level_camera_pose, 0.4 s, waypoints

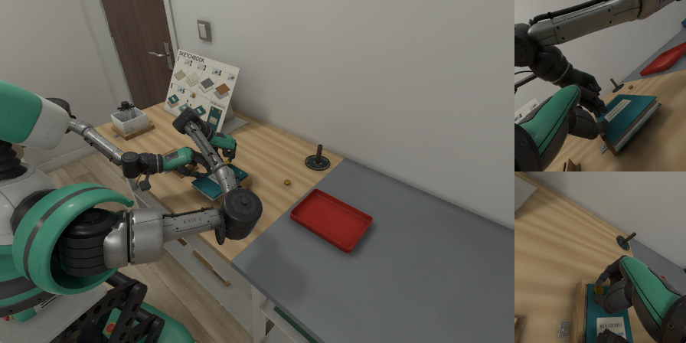R -114 573 765, 2 100 2, 90 -3 44, 6, tips 10 33 123, 17 62 125, 7 45 63, -10 43 56, -22 42 51. L -178 569 697, 62 75 24, -70 66 -27, 10, tips 15 -36 124, 24 -61 125, 6 -60 125, -10 -40 66, -22 -39 60. Base. Camera 638, 0 63 78, 100 1 0
R471643441502600502590497544006t500500500i500500500m500500500r500500500l500500500 L456642424562575524430566473010t500500500i500500500m500500500r500500500l500500500 B500500500

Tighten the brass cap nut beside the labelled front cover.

R472643441502600501590497543000t512532488i505467485l501500500 L456645425561576524430565472032t498522502
